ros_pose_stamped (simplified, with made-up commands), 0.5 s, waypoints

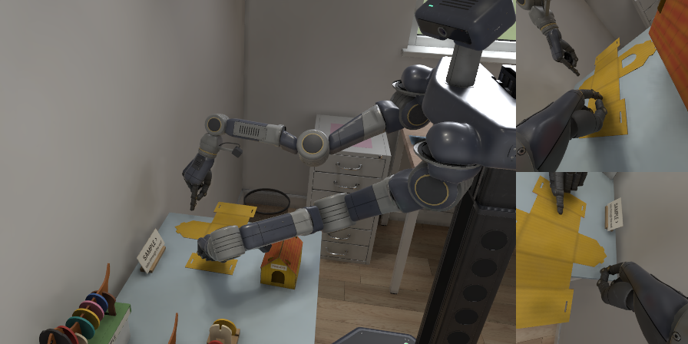R 684 -124 854, 0 -25 -97, 49 84 -22, 0, tips 32 78 95, 28 106 124, 5 40 64, -10 37 59, -22 37 55. L 573 141 802, 18 -8 -98, -35 92 -14, 0, tips 33 -78 95, 29 -111 121, 5 -40 64, -10 -38 59, -22 -37 54. Base. Camera 332 1019 1600, 13 -86 -48, -99 -17 3
right_pose: {position: {x: 0.6841, y: -0.1238, z: 0.8538}, orientation: {x: 0.251, y: 0.960, z: -0.121, w: 0.030}}
right_gripper: {position: 0.0000}
right_thumb: {thumb_x: 0.0325, thumb_y: 0.0782, thumb_z: 0.0948}
right_index: {index_x: 0.0284, index_y: 0.1061, index_z: 0.1240}
right_middle: {middle_x: 0.0054, middle_y: 0.0405, middle_z: 0.0642}
right_ring: {ring_x: -0.0100, ring_y: 0.0374, ring_z: 0.0589}
right_little: {little_x: -0.0222, little_y: 0.0372, little_z: 0.0546}
left_pose: {position: {x: 0.5733, y: 0.1413, z: 0.8018}, orientation: {x: -0.186, y: 0.977, z: -0.058, w: 0.083}}
left_gripper: {position: 0.0000}
left_thumb: {thumb_x: 0.0325, thumb_y: -0.0783, thumb_z: 0.0948}
left_index: {index_x: 0.0286, index_y: -0.1106, index_z: 0.1211}
left_middle: {middle_x: 0.0054, middle_y: -0.0403, middle_z: 0.0637}
left_ring: {ring_x: -0.0099, ring_y: -0.0376, ring_z: 0.0587}
left_little: {little_x: -0.0216, little_y: -0.0374, little_z: 0.0544}
base: {forward: 0.0000, left: 0.0000, turn_left: 0.000}

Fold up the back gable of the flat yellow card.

right_pose: {position: {x: 0.6844, y: -0.1236, z: 0.8536}, orientation: {x: 0.251, y: 0.960, z: -0.121, w: 0.030}}
right_thumb: {thumb_x: 0.0332, thumb_y: 0.0776, thumb_z: 0.0941}
right_index: {index_x: 0.0289, index_y: 0.1096, index_z: 0.1219}
right_middle: {middle_x: 0.0054, middle_y: 0.0401, middle_z: 0.0648}
right_ring: {ring_x: -0.0102, ring_y: 0.0374, ring_z: 0.0587}
right_little: {little_x: -0.0219, little_y: 0.0372, little_z: 0.0549}
left_pose: {position: {x: 0.5704, y: 0.1399, z: 0.7979}, orientation: {x: -0.184, y: 0.978, z: -0.055, w: 0.081}}
left_thumb: {thumb_x: 0.0328, thumb_y: -0.0785, thumb_z: 0.0951}
left_index: {index_x: 0.0299, index_y: -0.1080, index_z: 0.1220}
left_middle: {middle_x: 0.0054, middle_y: -0.0404, middle_z: 0.0643}
left_ring: {ring_x: -0.0100, ring_y: -0.0375, ring_z: 0.0586}
left_little: {little_x: -0.0215, little_y: -0.0374, little_z: 0.0550}
base: {forward: -0.0001, left: -0.0001, turn_left: 0.000}
